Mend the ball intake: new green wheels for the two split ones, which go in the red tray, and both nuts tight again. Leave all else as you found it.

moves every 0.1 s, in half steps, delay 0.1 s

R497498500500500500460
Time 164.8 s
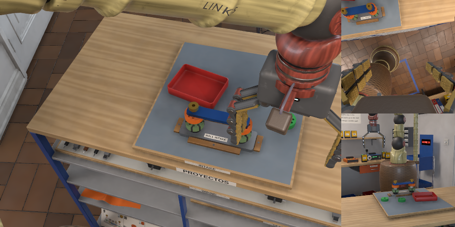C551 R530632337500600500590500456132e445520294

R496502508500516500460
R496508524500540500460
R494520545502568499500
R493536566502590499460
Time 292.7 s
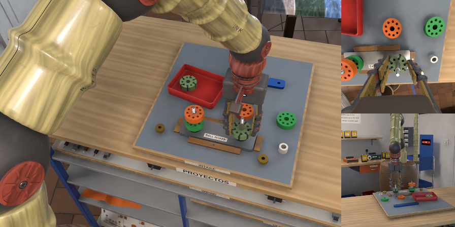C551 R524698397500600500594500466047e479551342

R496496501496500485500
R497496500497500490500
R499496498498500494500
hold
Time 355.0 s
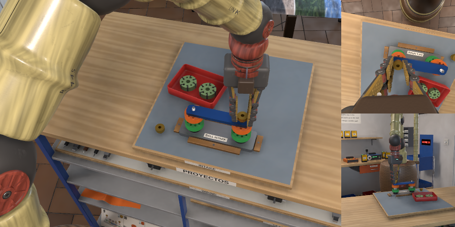C551 R524685397500600500403500523023e475545337

R499496498502524499500
R499496498502456499500
R499496498500404500500
R499498498500378500500
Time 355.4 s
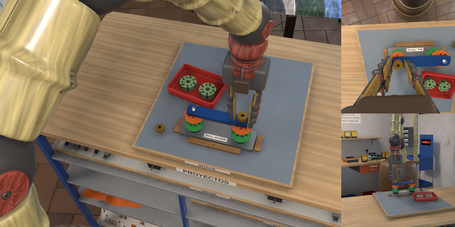C551 R524685397500600500403500525033e474545336

R499496498500374500500
R499496498499374498500
R499496498499372498500
R499496498500372500500
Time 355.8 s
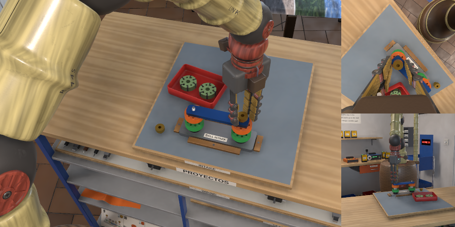C551 R524685397500600500420500441033e474545337

R500498497500374500500
R500498497500374500500
R499498498499372498500
R499496498499372498500
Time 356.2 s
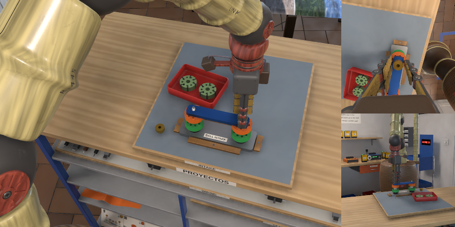C551 R524685397500600500496500400033e475545337

R499496498500374500500
R498496497500374500500
R499496498500374500500
R499496498499372498500
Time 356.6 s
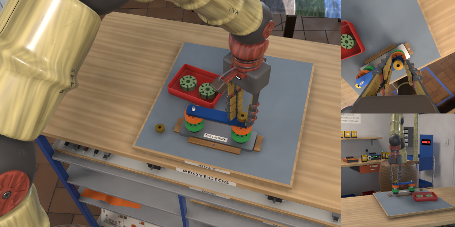C551 R524685397500600500575500434033e475545337

R499498498499372498500
R499498498500372500500
R499498498500374500500
R500496497500374500500
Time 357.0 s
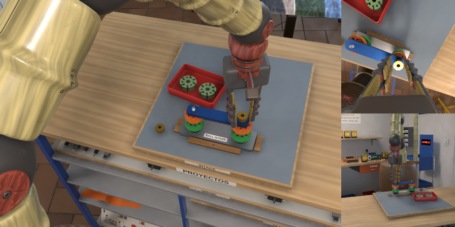C551 R524685397500600500598500518033e475545337

R499496498499374498500
R499496498499372498500
R499496498500372500500
R499498498500374500500
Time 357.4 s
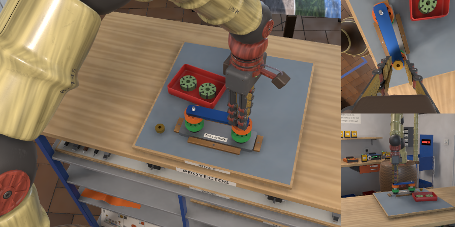C551 R524685397500600500547500588033e474545337

R499498498500374500485
R499498498500372500500
R499496498500380500500
R499496498502424499500
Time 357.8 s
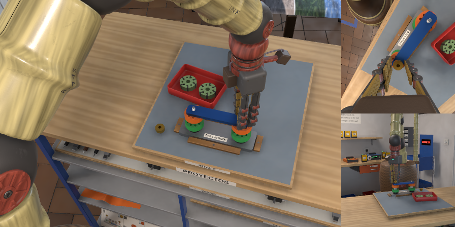C551 R524685397500600500461500592033e475545337

R499496498502470499500
R498496497500494500500
hold
hold
